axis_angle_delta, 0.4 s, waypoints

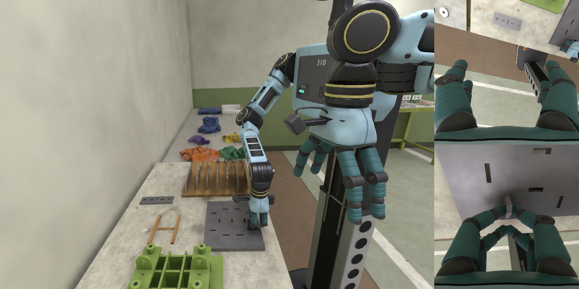R 314 42 33, -2 -8 -100, -25 -97 8, 0, tips 19 -6 130, 19 9 131, -19 5 130, -19 -5 130. L 342 382 392, 0 0 -100, 0 -100 0, 112, tips 19 66 131, 19 -66 131, -19 -66 131, -19 66 131. Base. Camera 587 637 583, -20 -92 -35, -97 23 -3

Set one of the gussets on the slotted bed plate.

right position: 0.0 0.0 0.0; rotation: 0.88 -0.41 0.24 0.4; gripper: 0.6; thumb: 0.0 -0.5 0.0; index: 0.0 0.5 0.0; middle: 0.0 0.5 0.0; ring: 0.0 -0.5 0.0
left position: 0.0 0.0 0.0
base: 0.0 0.0 0.0
